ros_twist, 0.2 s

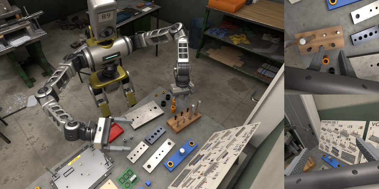R 673 -163 326, 51 85 -13, 86 -51 0, 110. L 561 195 181, 18 -6 -98, -31 -95 0, 34. Base. Camera 1025 -283 935, -61 32 -73, 50 87 -3

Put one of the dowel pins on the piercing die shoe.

right_twist: {linear: {x: 0.000, y: 0.000, z: 0.000}, angular: {x: 0.00, y: 0.00, z: 0.00}}
right_gripper: {position: 0.110}
left_twist: {linear: {x: 0.060, y: 0.031, z: -0.058}, angular: {x: -0.01, y: -0.12, z: 1.62}}
left_gripper: {position: 0.034}
cmd_vel: {linear: {x: 0.000, y: 0.000}, angular: {z: 0.00}}
